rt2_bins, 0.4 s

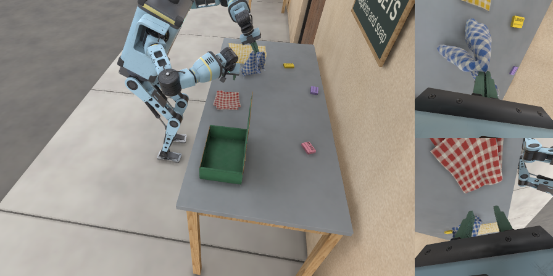R 473 -258 133, 1 51 -86, -100 2 0, 44. L 610 -32 182, 47 -1 -88, 88 -1 47, 2. Base. Camera 554 -1558 973, -11 69 -71, 99 15 0

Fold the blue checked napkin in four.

0 128 128 128 128 128 128 153 122 128 118 129 120 128 245 128 128 128
